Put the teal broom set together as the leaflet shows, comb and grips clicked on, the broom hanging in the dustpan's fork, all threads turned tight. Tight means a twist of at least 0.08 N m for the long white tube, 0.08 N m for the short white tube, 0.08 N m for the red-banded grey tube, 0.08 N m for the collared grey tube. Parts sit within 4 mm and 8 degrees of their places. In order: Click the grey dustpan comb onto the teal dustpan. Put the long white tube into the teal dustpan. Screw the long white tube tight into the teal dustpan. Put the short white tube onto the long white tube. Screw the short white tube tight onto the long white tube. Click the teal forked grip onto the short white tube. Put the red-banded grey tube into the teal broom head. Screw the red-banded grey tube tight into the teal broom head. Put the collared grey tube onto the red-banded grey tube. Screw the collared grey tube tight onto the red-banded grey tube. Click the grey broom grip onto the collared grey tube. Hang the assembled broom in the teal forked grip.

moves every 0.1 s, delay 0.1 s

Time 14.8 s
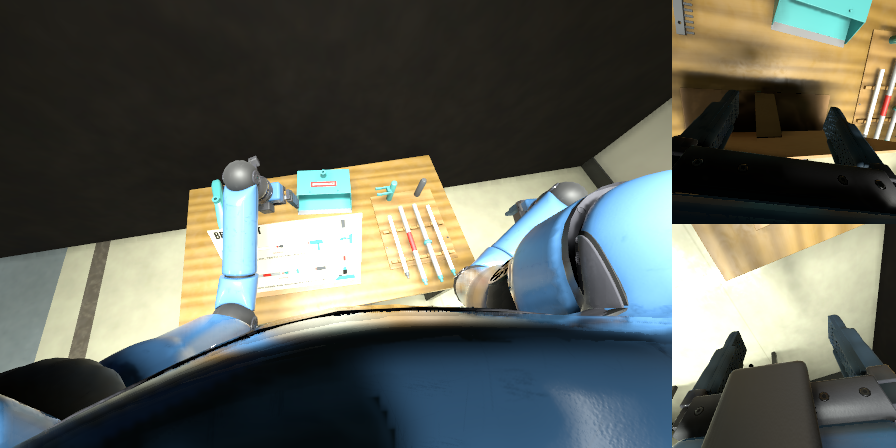C564 R643689341510599511497490599094e577642283 L457673353518596524598481504094e444646265 E488564

hold
E508498
E530495
E561489
E594483
E621478
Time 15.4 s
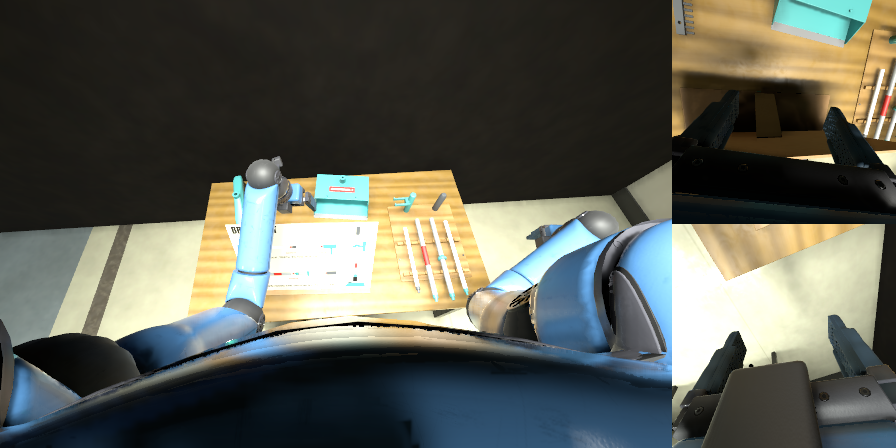C562 R658690316512599509513490599094e583643270 L476674358521596521597481488094e450646273 E497562

E638475
E644474
E638476
E620479
E592484
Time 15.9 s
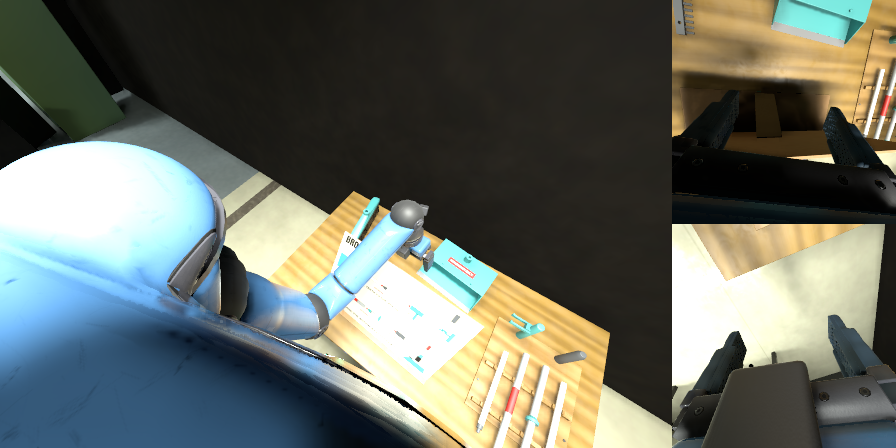C554 R667692174514599498580490559094e582645196 L572676334530596499559481422094e492648294 E543554

E557490
hold
hold
hold
hold
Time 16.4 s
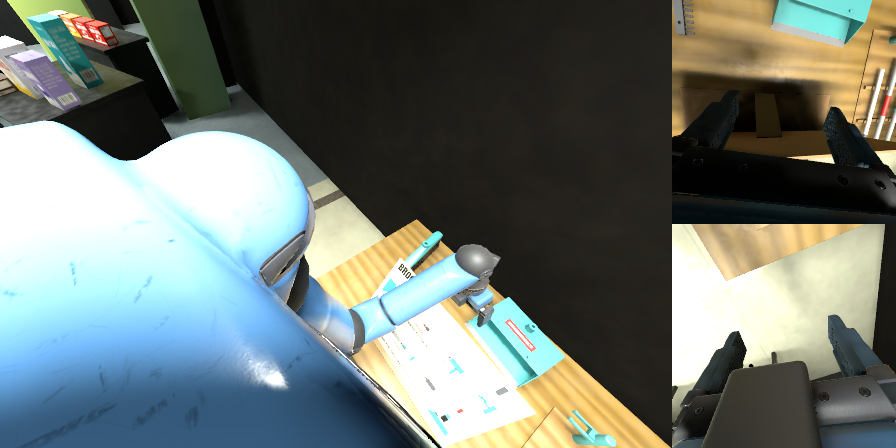C552 R652693141514599495590490542094e573646179 L590676317529596493542481411094e504649294 E554552

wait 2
L496498510502496500500
L492496522504492499500
L486494534506488498500
L481492544508484498500
L477491550508481497500
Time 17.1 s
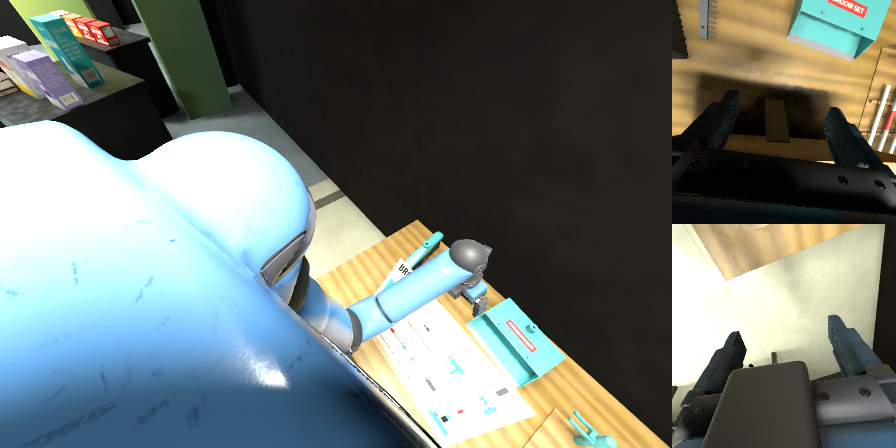C552 R652693141514599495590490542094e573646179 L586674329531595504555486417094e500650295 E554552

L474491554509479497500
L472491554509476496500
L469492552507473495500
L466494548504468493500
L463495545502464490500
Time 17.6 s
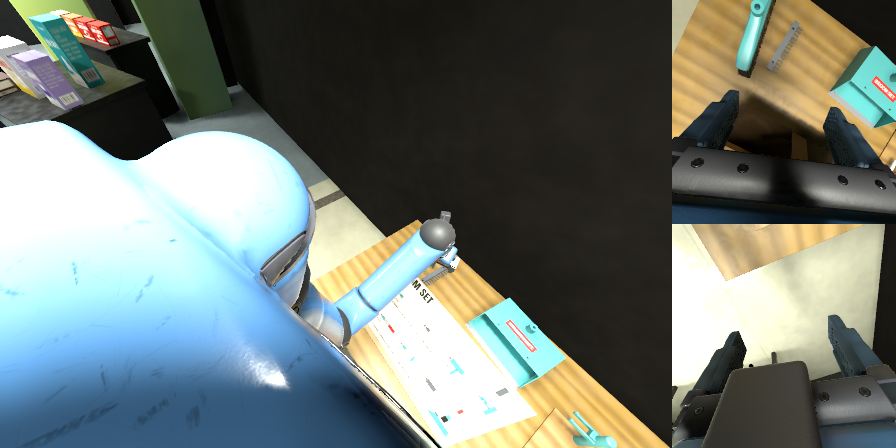C552 R652693141514599495590490542094e573646179 L570670358530590531585490449094e494651296 E554552

L461498541499460488500
L460500536498458486500
L461500532498459485500
L464501529498463486500
L472500523499471489500
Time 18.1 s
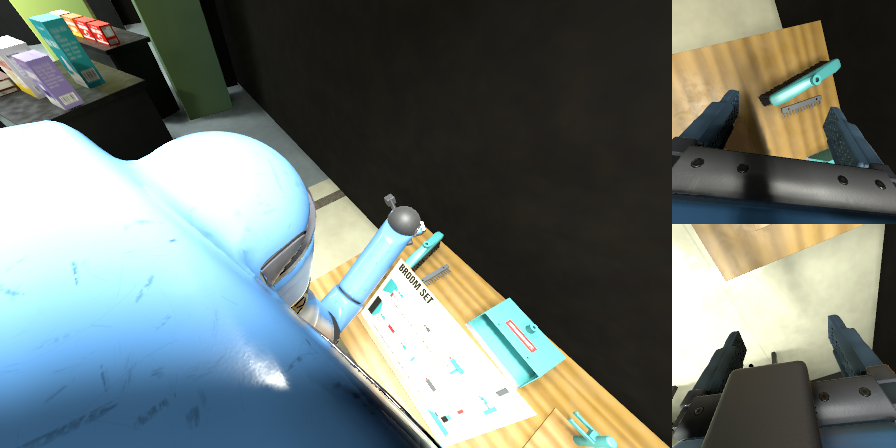C552 R652693141514599495590490542094e573646179 L549669378521585548592466521094e488652296 E554552

L480500517500480492500
L490500509500489496500
hold
hold
hold
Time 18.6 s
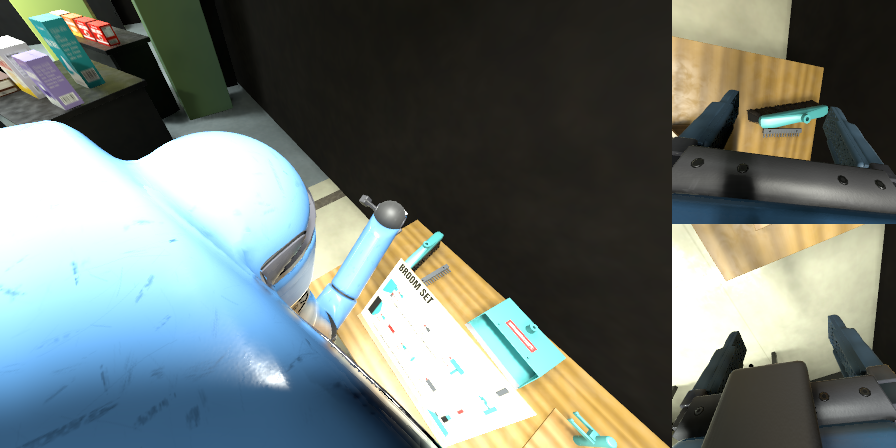C552 R652693141514599495590490542094e573646179 L542669385516584552579457544094e487652296 E554552

hold
B499501498
B496504495
L499500500 B494507492
B491509489
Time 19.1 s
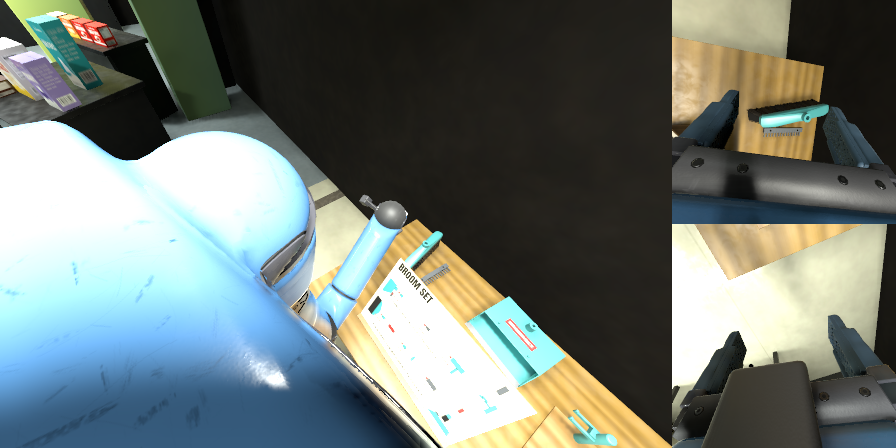C552 R652693141513599495590490542094e572646179 L542669385516583553580457543094e486652296 E554552

B489512486
B486515482
B484517479
B482519476
B480522473
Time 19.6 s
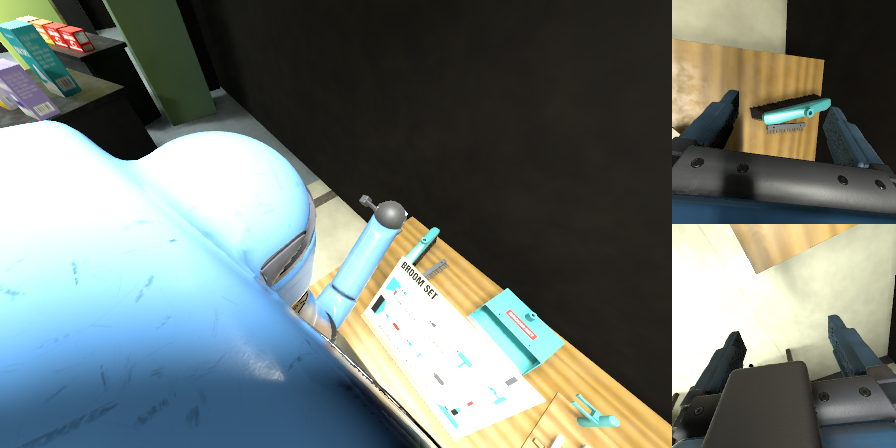C552 R652693141514599495590490542094e573646179 L542669385516583553579457543094e487652296 E554552

B478524470
B475526468
B473529465
B472531462
B471533460
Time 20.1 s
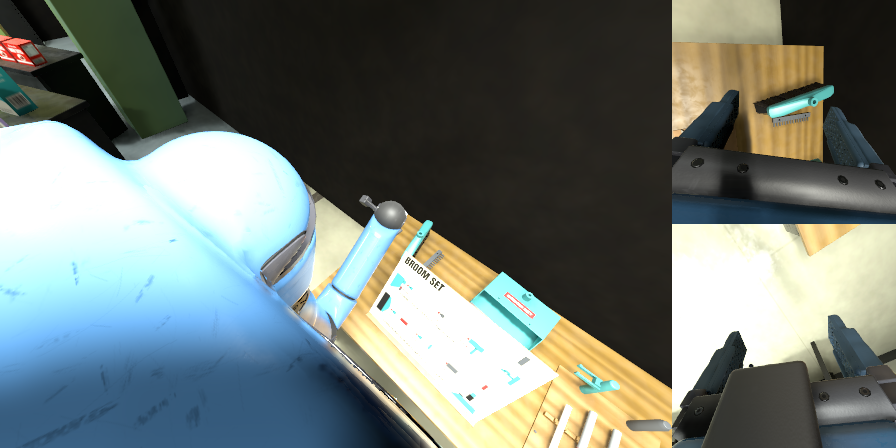C552 R652693141514599495590490542094e576646180 L542669385516583553579457543094e488652295 E554552

B469535458
B467537455
B466538454
B464540452
B463541450
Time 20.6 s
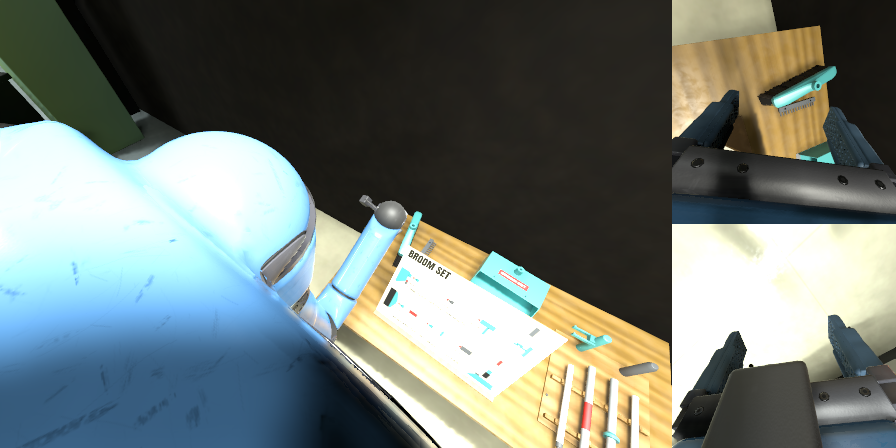C552 R652693141514599495590490542094e573646180 L542669385516583553579457543094e487652296 E554552

B463542449
B462543448
B461544447
B460545446
B460546445
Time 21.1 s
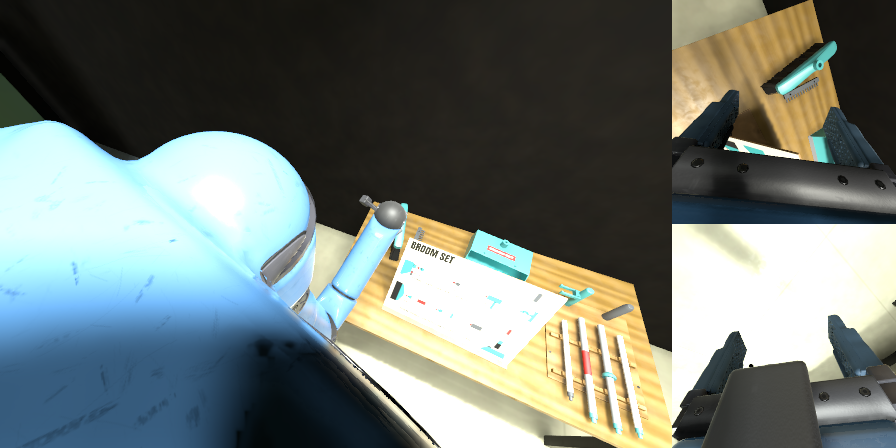C552 R652693141514599495590490542094e573646180 L542669385516583553579457543094e487652296 E554552

B460546445
B459546445
B459546444
B460546444
B460546445
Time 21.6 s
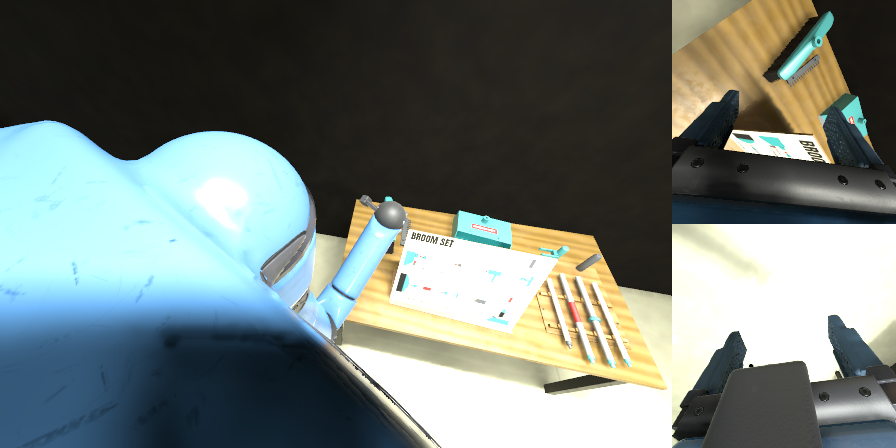C552 R652693141514599495590490542094e573646180 L542669385516583553579457543094e487652296 E554552

B460545446
B460545446
B461544447
B462543449
B463541450
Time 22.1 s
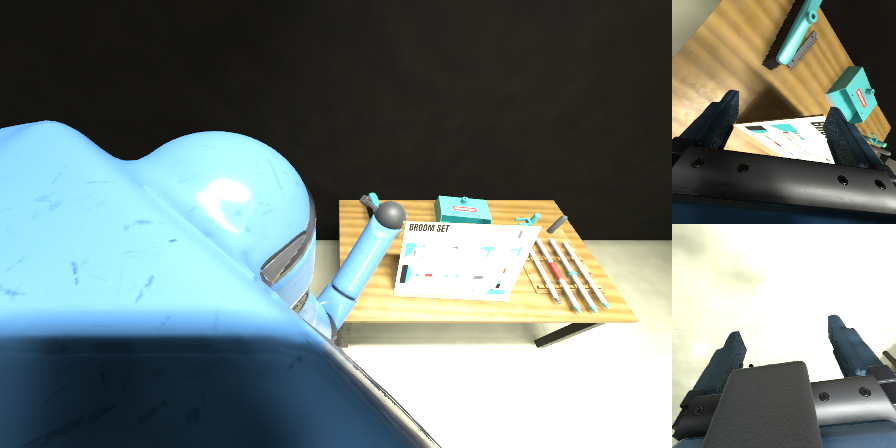C552 R652693141514599495590490542094e573646180 L542669385516583553579457543094e487652296 E554552

B464540451
B466539453
B467538455
B468536456
B469534459
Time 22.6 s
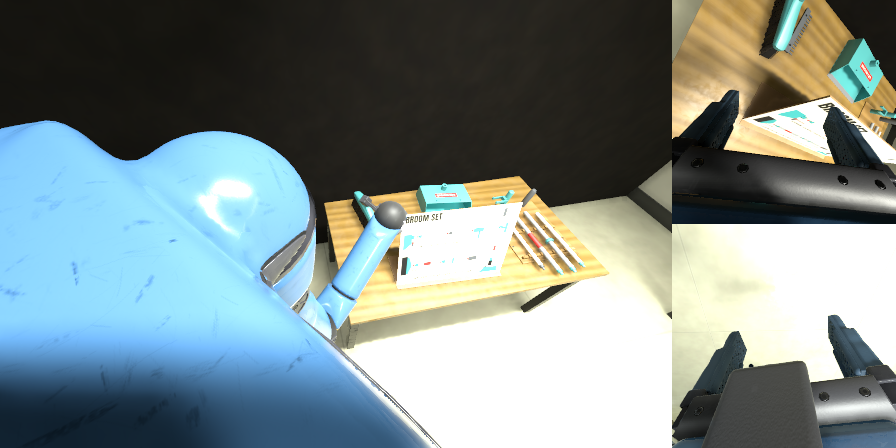C552 R652693141514599495590490542094e573646179 L542669385516583553579457543094e487652296 E554552

B471532461
B473529464
B475527466
B477525469
B479523472
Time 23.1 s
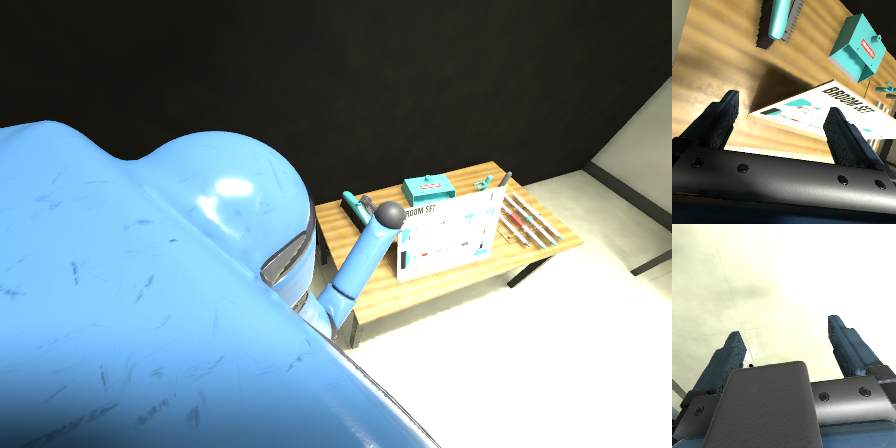C552 R652693141514599495590490542094e573646179 L542669385516583553579457543094e487652296 E554552

B481521475
B483518477
B485515481
B487513484
B490511487
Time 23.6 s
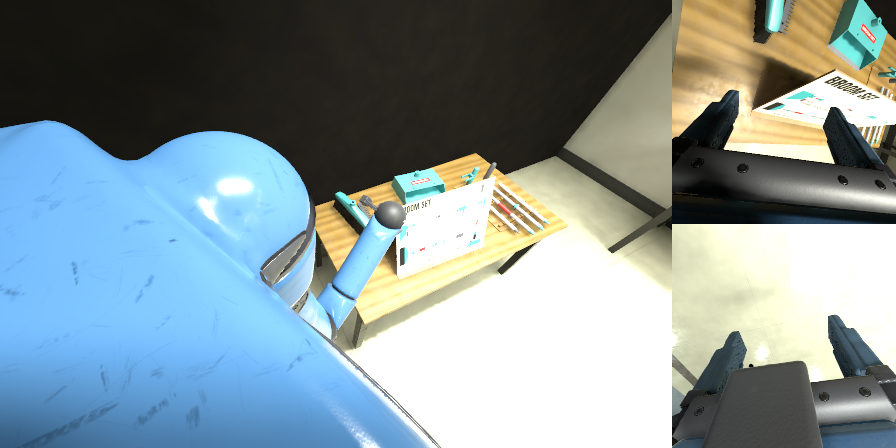C552 R652693141514599495590490542094e573646179 L542669385516583553579457543094e487652296 E554552

B493508490
B495505494
hold
B500504497
B501513491
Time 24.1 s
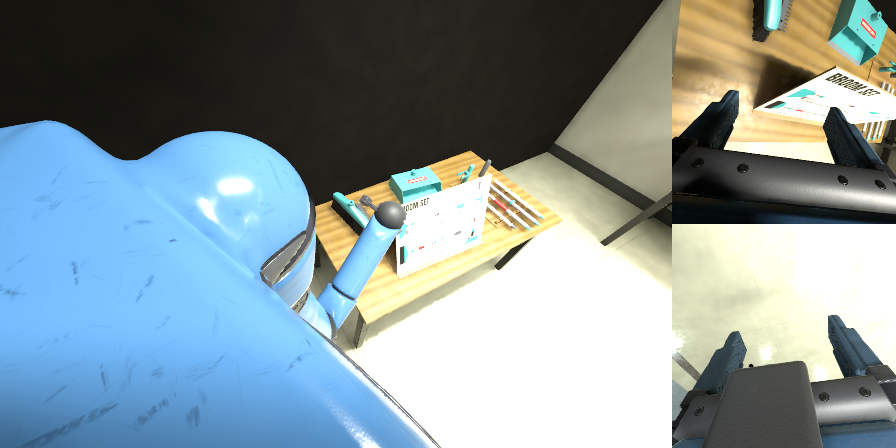C552 R652693141514599495590490542094e573646180 L542669385516583553579457543094e487652296 E554552

B500525484
B500536478
B501546472
B502553467
B502556465
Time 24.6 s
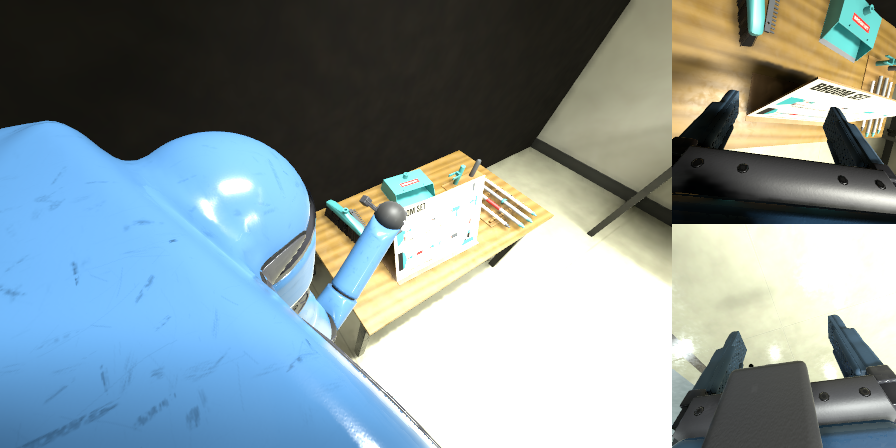C552 R652693141514599495590490542094e574646180 L542669385516583553579457543094e488652296 E554552

B502557464
B503557464
B502554465
B502547469
B501539475
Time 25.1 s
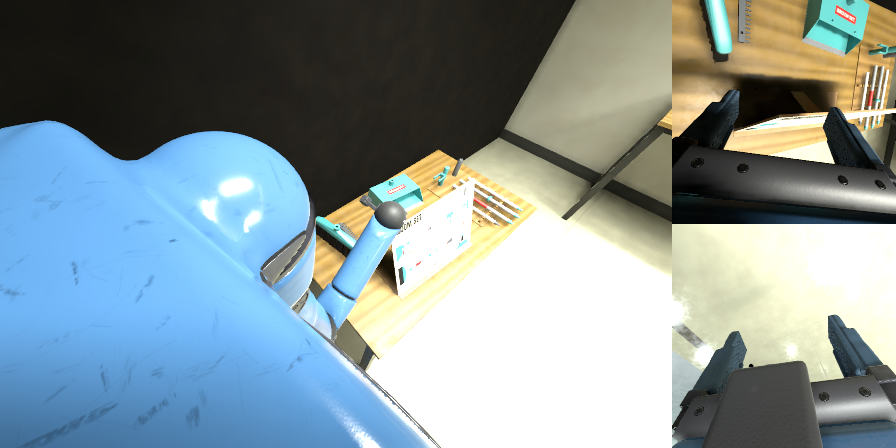C552 R652692141514599495590490542094e574646179 L542670384516584552579457543094e488652295 E554552

B501529482
B500518488
B500507495
hold
B500501500
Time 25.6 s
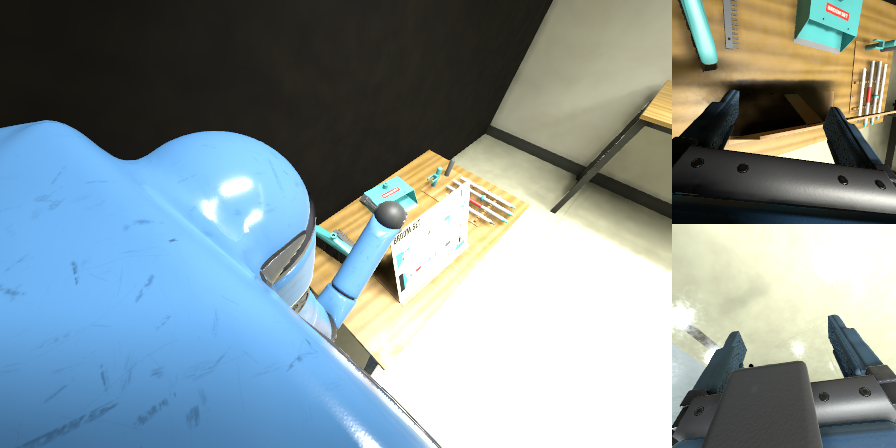C552 R652693141514599495590490542094e573646179 L542669384516584552579457543094e487652296 E554552

B500503499
B500504498
B500504497
B500505497
B500506497
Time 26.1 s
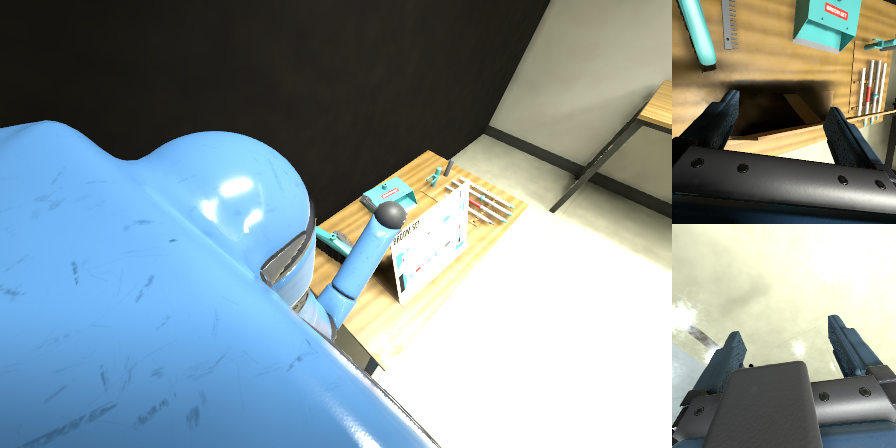C552 R652693141514599495590490542094e574646179 L542669384516584552579457543094e488652295 E554552

B500506496
B500507495
B500508495
B500509495
B500509494
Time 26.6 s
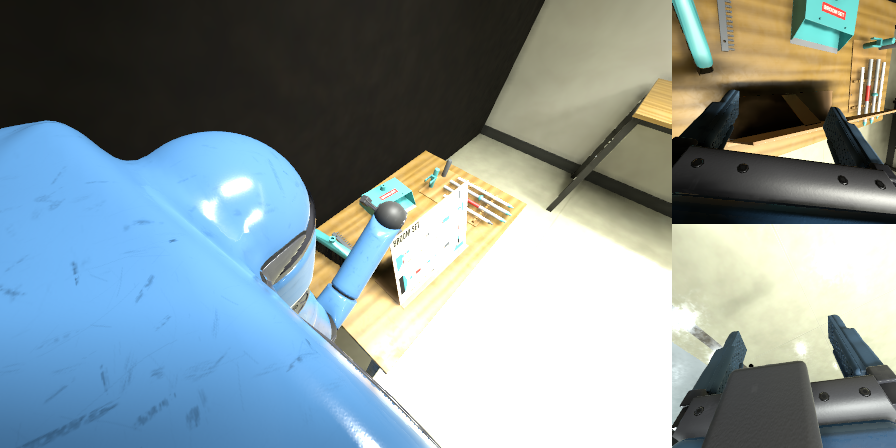C552 R652693141514599495590490542094e573646179 L542669385516583553579457543094e487652295 E554552

B500509494
B500509494
B500510494
B500511493
B500511493
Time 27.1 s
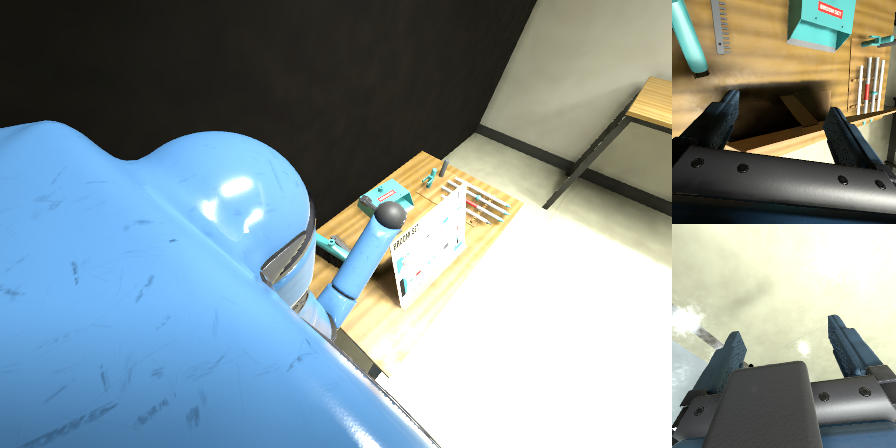C552 R652693141514599495590490542094e573646179 L542669385516583553579457543094e487652296 E554552

B500510494
B500510494
B500510493
B500510493
B500510494
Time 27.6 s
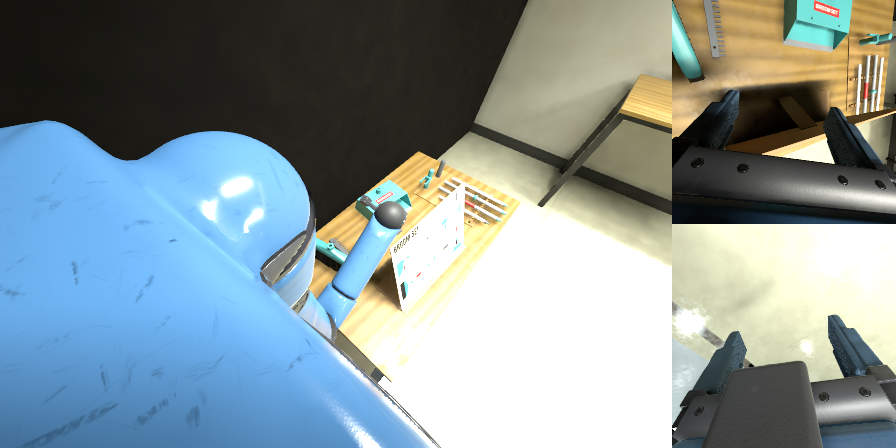C552 R652693141514599495590490542094e573646179 L542669385516583553579457543094e487652296 E554552

B500510494
B500510494
B500509494
B500508495
B500507496
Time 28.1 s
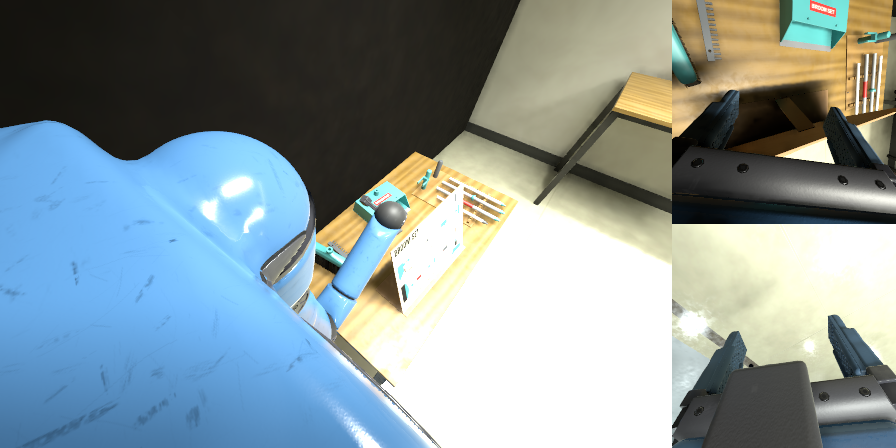C552 R652693141514599495590490542094e573646179 L542669385516584553579457543094e487652296 E554552

B500507496
B500506496
B500505496
B500505497
B500504498
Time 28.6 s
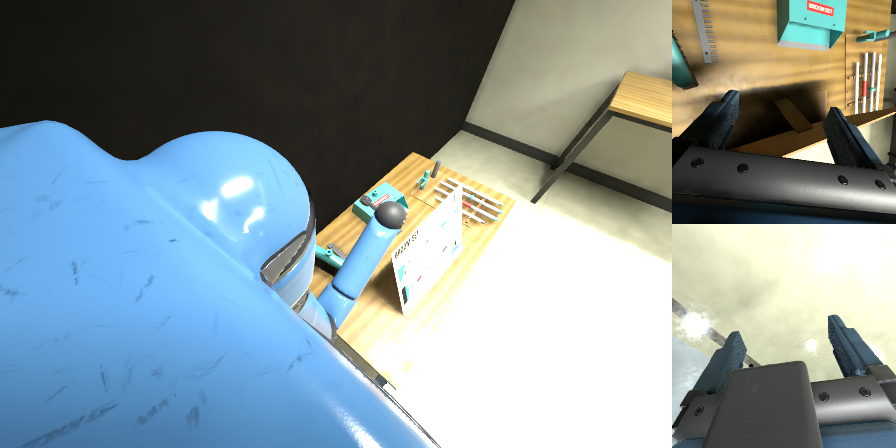C552 R652693141514599495590490542094e573646179 L542669385516583553579457543094e487652296 E554552

B500503498
hold
hold
hold
hold
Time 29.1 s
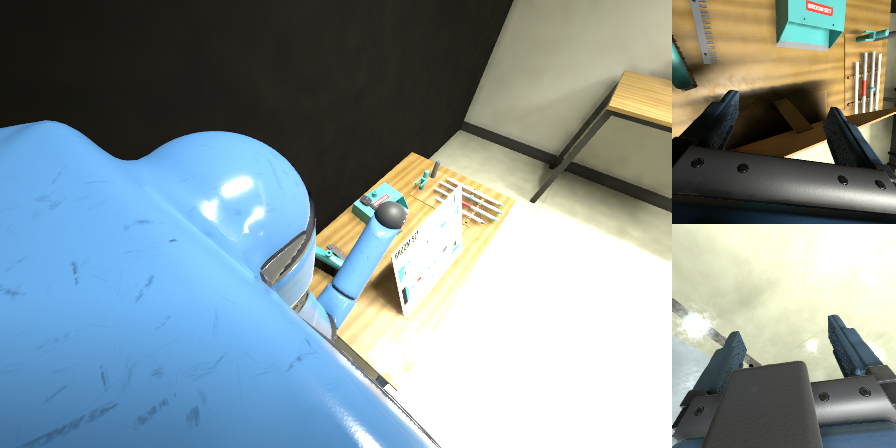C552 R652693141514599495590490542094e573646179 L542669385516583553579457543094e487652296 E554552

hold
hold
hold
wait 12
L497504503498493496500
L494508506496484492500
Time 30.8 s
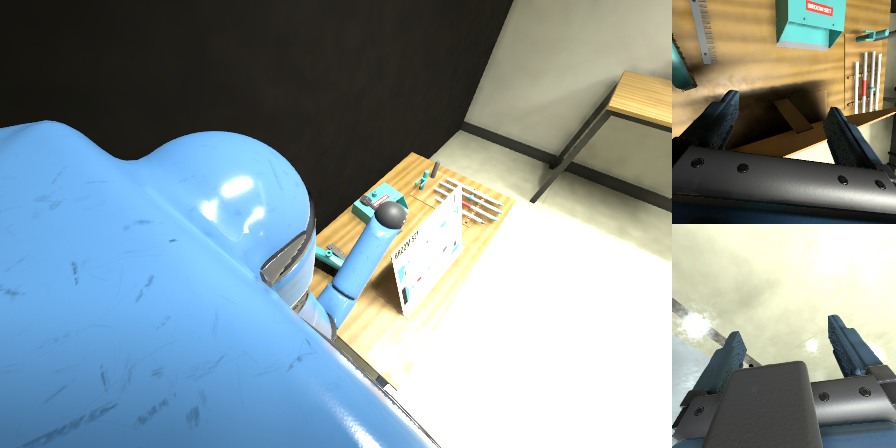C552 R652693141514599495590490542094e573646179 L542670385516584552578457545094e487652296 E554552

L491512509494475489500
L488516511493468486500
L486519513492462483500
L484520514492459482500
L484522514493457482500
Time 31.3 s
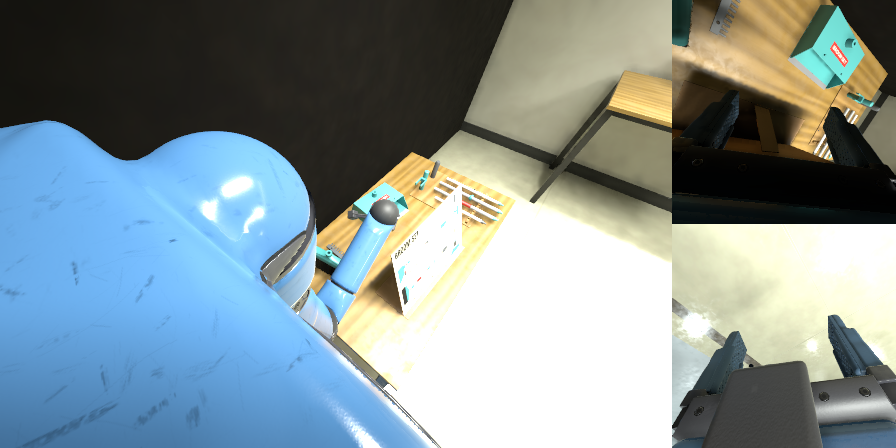C552 R652693141514599495590490542094e573646179 L535679392508587548519451585094e488651299 E554552

L485523513494457483500
L487523512495459485500
L489522510496463487500
L492518507497471490500
L494512504498480494500
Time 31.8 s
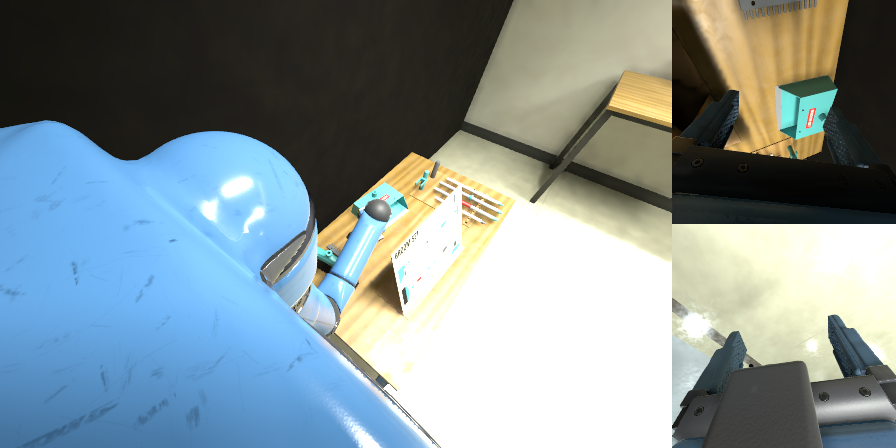C552 R652693141514599495590490542094e573646179 L528692398499591542445464576094e489650304 E554552

L496506502499489497500
L499502500
hold
hold
R500500500
R500505500e500505500 L500504500e500505499
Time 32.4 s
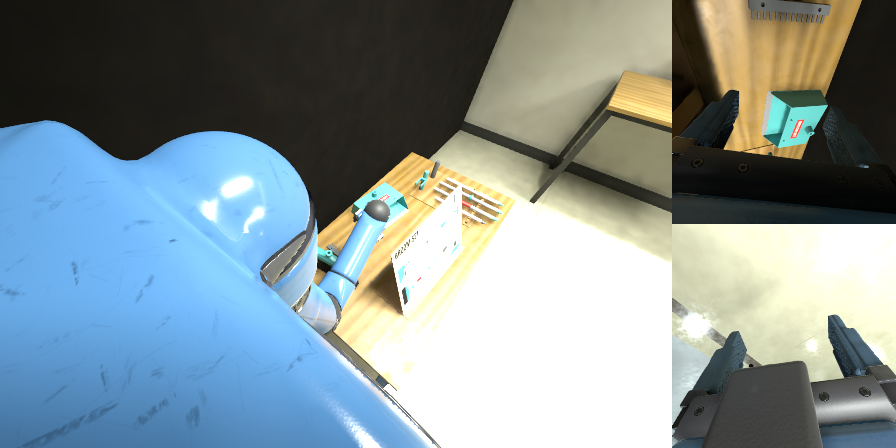C552 R652693141514599495590490542094e573646179 L527694398497591541437466570094e490650305 E554552

R500513500e500513500 L500513500e500513499
R500520500e500519500 L500520500e500519499
R500524500e499521500 L500524500e499521499
R500525500e499521500 L500525500e499521499
R500521500e500521500 L499522500e500521499
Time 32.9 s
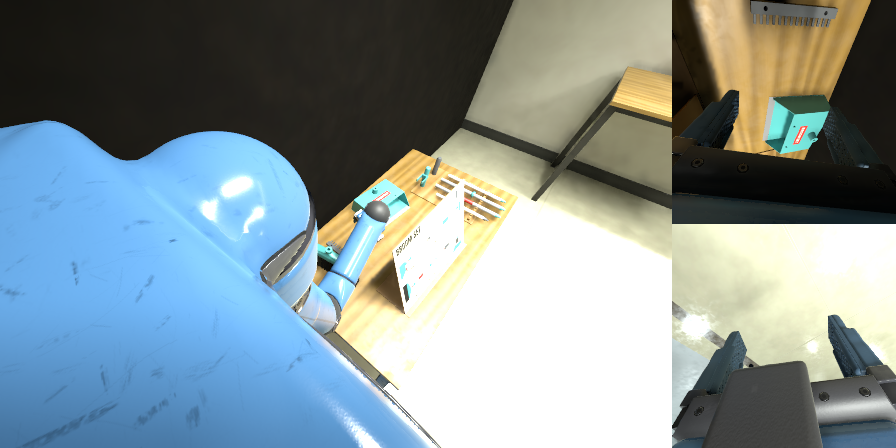C552 R652694141514599495590490542094e573647179 L527695398498591541437466570094e489651304 E554552

R500518500e500521500 L499518500e500521500
R500512500e501520500 L500512500e500520500
R499505500 L500505500
hold
hold
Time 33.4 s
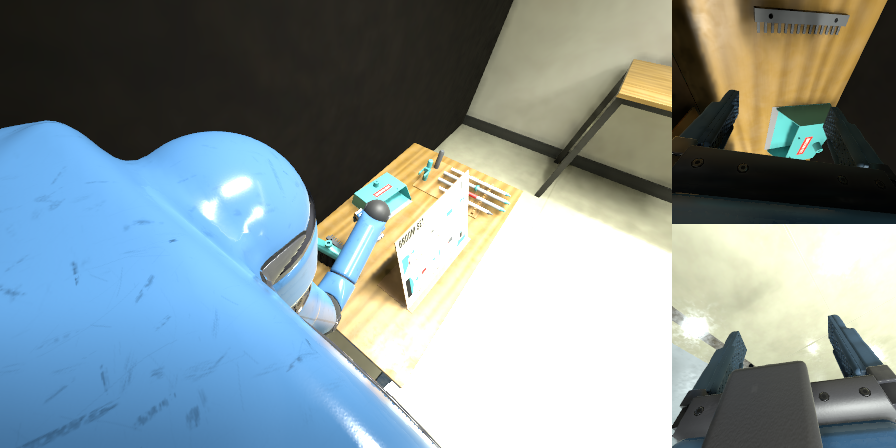C552 R652692141514599495590490542094e573645179 L527693398498591541437466570094e489650305 E554552

hold
hold
L498505502500492498460
L496511504500483495460
L493516507500475492460
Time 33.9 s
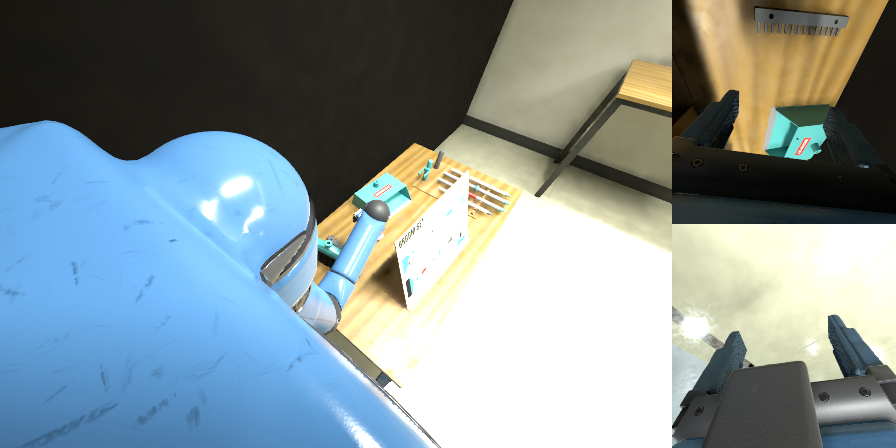C552 R652693141514599495590490542094e573646179 L526695399496591541431468564094e490650306 E554552

L491520508500468490500
L490524509501462489500
L488526509502459489460
L487526509502458489466
L485526507503458489500
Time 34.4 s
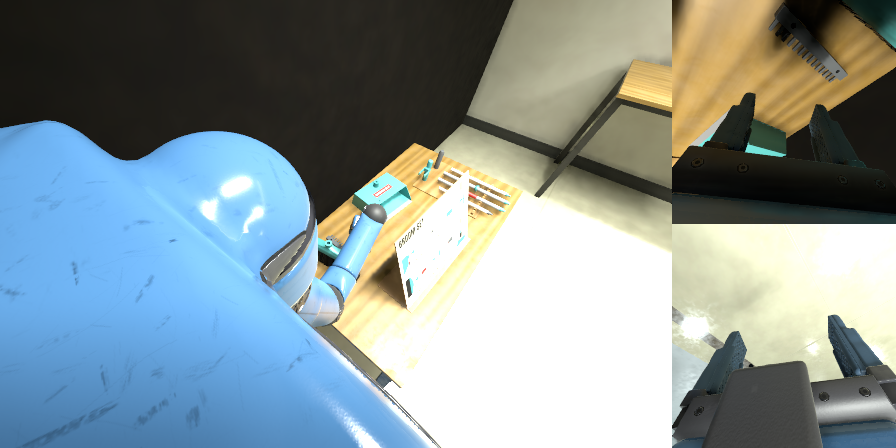C552 R652693141514599495590490542094e573646179 L521708403487592537401485504047e492648312 E554552

L481524503504459491500
L477523499504460492500
L476521496503466495500
L477519495502475497500
L483515497501485499500
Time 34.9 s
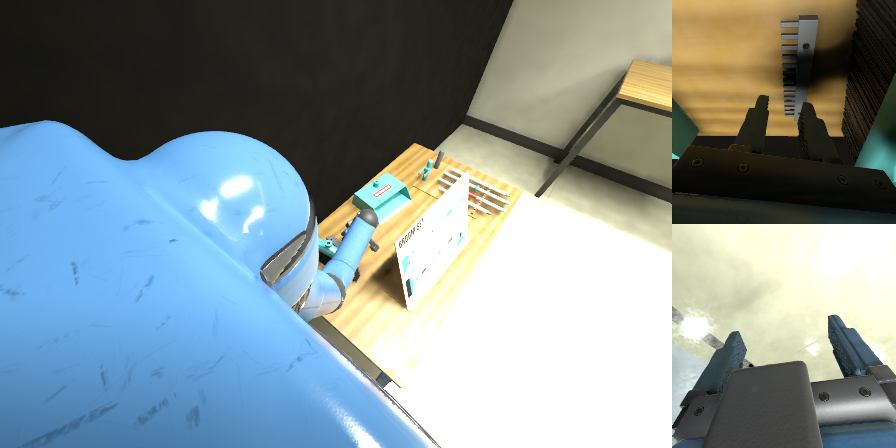C552 R652693141514599495590490542094e573646179 L509721404476593529422499437034e492646316 E554552

L491511499500492500500
L496505500
hold
hold
hold
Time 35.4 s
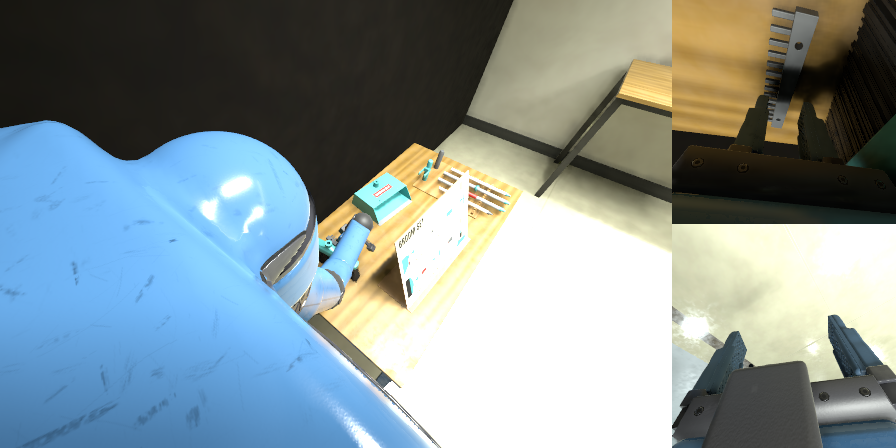C552 R652693141514599495590490542094e573646179 L505725403473593527430500429034e492646318 E554552

L498504502
L497508503
L496512504500501500500
L495513505
L496511504
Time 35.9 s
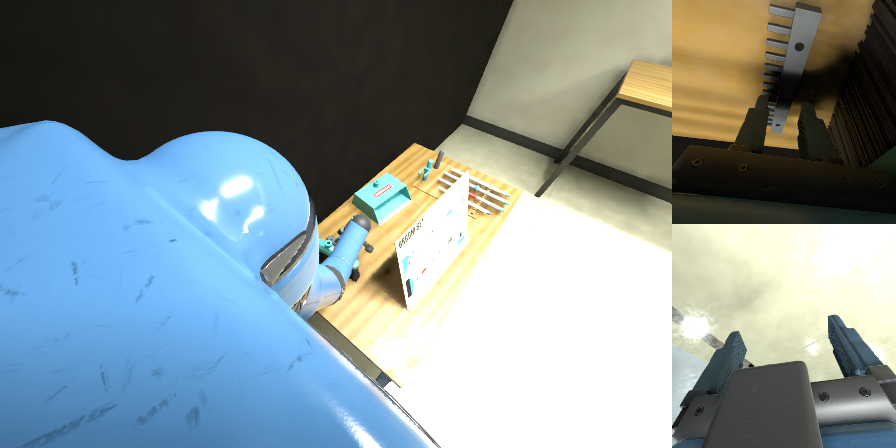C552 R652693141514599495590490542094e573646179 L504730405473593527429500429034e492644321 E554552

L498508502
L499504501
hold
hold
L500500500500500500466
hold
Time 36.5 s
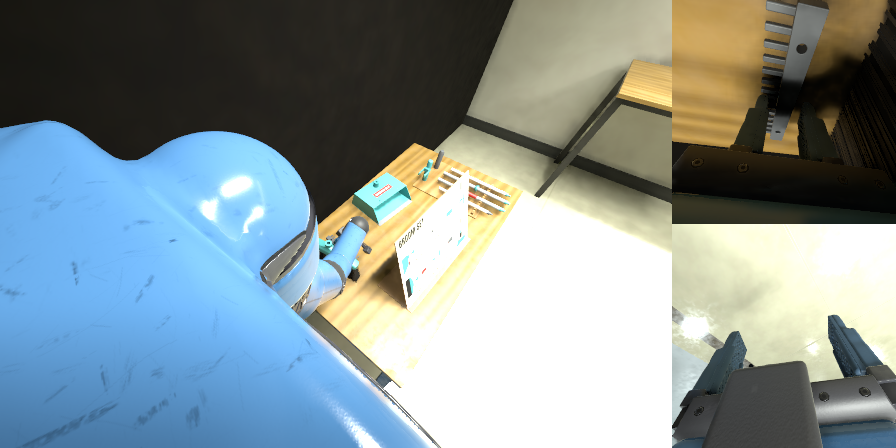C552 R652693141514599495590490542094e573646179 L503732406473593527429500429034e493643323 E554552

hold
hold
hold
hold
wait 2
L500493500
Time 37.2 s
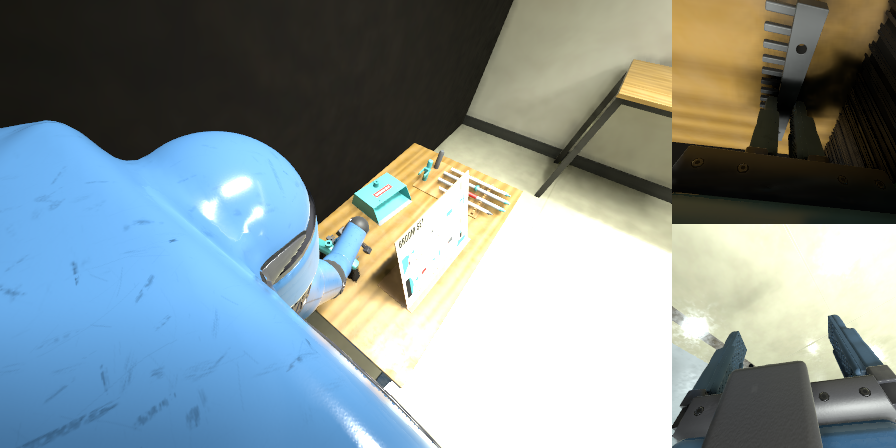C552 R652693141514599495590490542094e573646179 L503732406473593527429500429017e493643323 E554552

L500485501
L499477503499502499500
L498470507498503499500
L494467512496506498500
L490465518495510496500
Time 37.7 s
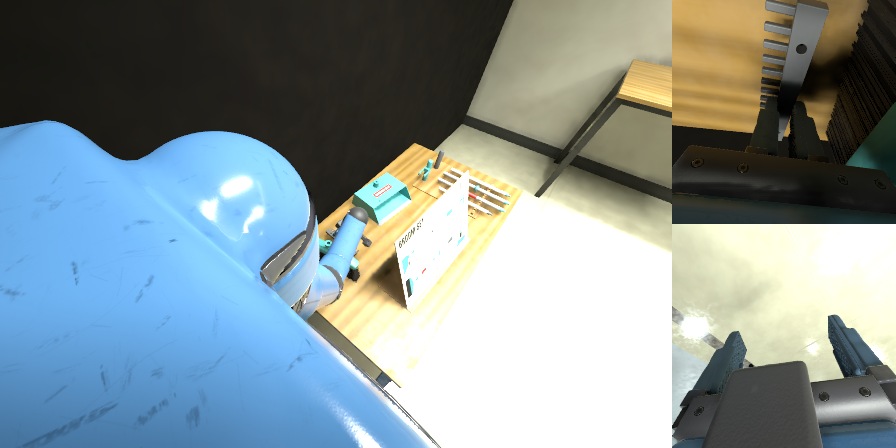C552 R652693141514599495590490542094e573646179 L502719409477594525425499434017e490645321 E554552

L484465522493514494500
L478466522492517492500
L472467520492521492500
L469469516493525493500
L470469514494530493500
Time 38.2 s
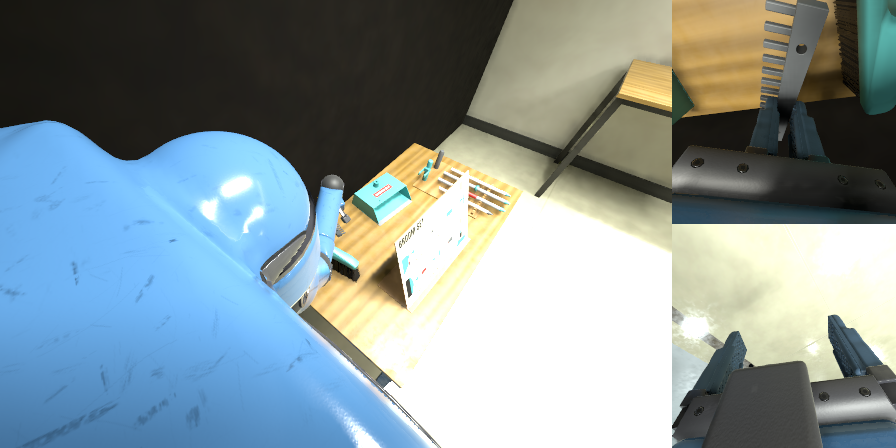C552 R652693141514599495590490542094e573646179 L489700420498599516406504465017e482640331 E554552

L471470512495533494500
L473473510497533495500
L476477508499531495500
L481481505500525496500
L487486504500518497500
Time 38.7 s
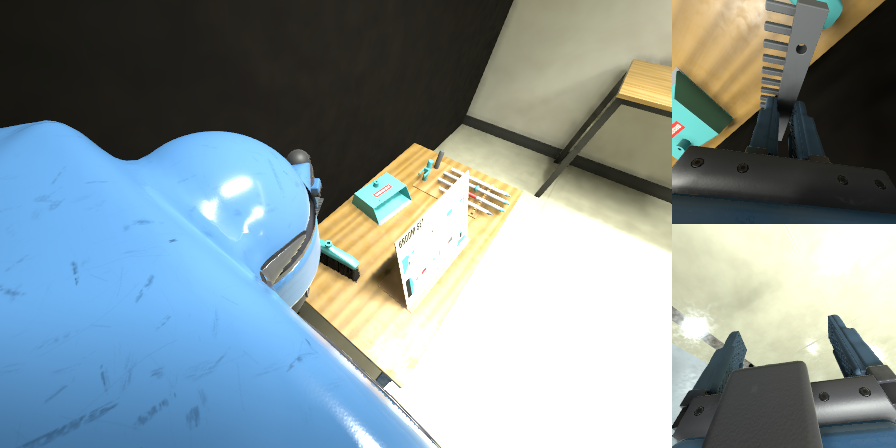C552 R652693141514599495590490542094e573646179 L475686425515599508403513522017e473633341 E554552

L493493502500509499500
L498498501500503500500
L500500500
hold
hold
B500496501
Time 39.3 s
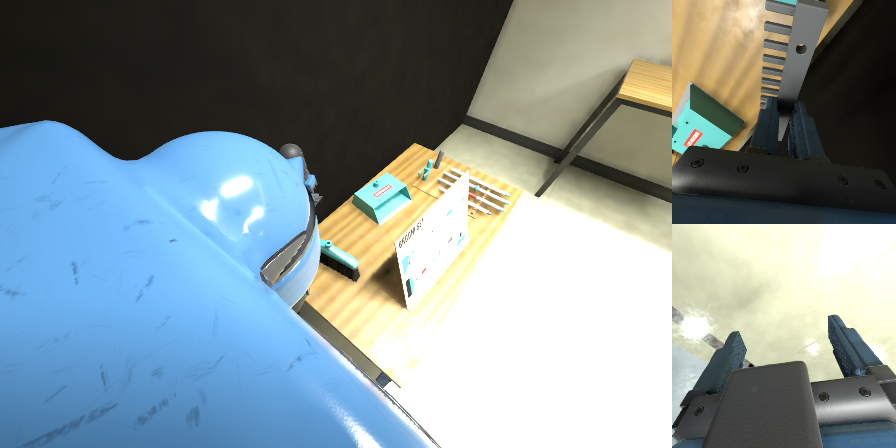C552 R652693141514599495590490542094e573646179 L474685425517598506406514530017e472632342 E554552

B501488502
R501501499 B501480504
B501472505
B502464507
B502457508
